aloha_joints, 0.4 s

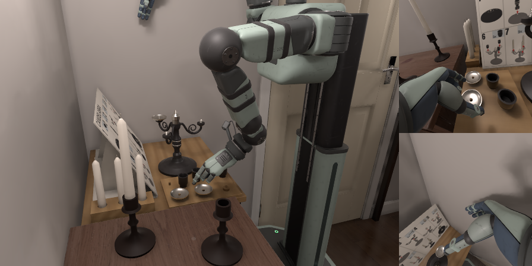R joints 170 -1 14 95 38 -50 68, 517 -205 538, 32 34 -89, 20 -94 -28, 81, tips 13 -10 103, 18 89 104, 3 90 105, -11 90 102. L joints 91 15 11 128 -15 83 15, 372 154 68, 33 -43 -84, -79 -61 0, 46, tips 12 1 105, 12 -79 106, 5 -37 63, -8 -33 55. Torso joints 805. Base. Camera 515 884 515, -16 -91 -38, -98 18 -1
[1.585, 0.257, 0.193, 2.226, -0.264, 1.448, 0.269, 0.58, 0.012, 0.001, 0.105, 0.012, -0.079, 0.106, 0.005, -0.037, 0.063, -0.008, -0.033, 0.055, 2.974, -0.025, 0.242, 1.660, 0.659, -0.877, 1.178, 1.00, 0.013, -0.010, 0.103, 0.018, 0.089, 0.104, 0.003, 0.090, 0.105, -0.011, 0.090, 0.102, 0.805, 0.000, 0.000, 0.000]

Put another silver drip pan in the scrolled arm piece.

[1.517, 0.281, 0.204, 2.175, -0.303, 1.463, 0.242, 0.57, 0.012, 0.000, 0.105, 0.012, -0.079, 0.105, 0.005, -0.037, 0.062, -0.008, -0.033, 0.055, 2.972, -0.026, 0.241, 1.659, 0.660, -0.877, 1.178, 1.00, 0.013, -0.010, 0.103, 0.018, 0.089, 0.104, 0.003, 0.090, 0.105, -0.011, 0.090, 0.102, 0.805, 0.000, 0.000, 0.000]
